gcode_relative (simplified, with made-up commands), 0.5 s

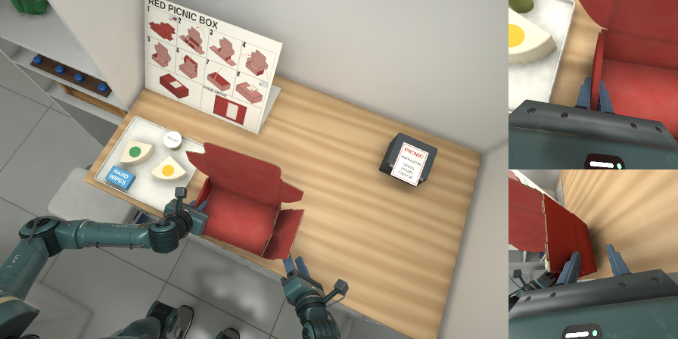R 428 -203 77, 66 50 -56, 0 -74 -68, 48. L 466 95 29, 63 0 -78, 0 -100 0, 10. Base. Camera 317 -143 967, 31 14 -94, 41 -91 0

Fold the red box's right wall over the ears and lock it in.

T1 G91 G1 X29.0 Y23.7 Z28.1 A-18.2 B-0.2 C0.2 S79.5
T2 G91 G1 X0.0 Y0.0 Z0.0 A0.0 B0.0 C0.0 S5.4
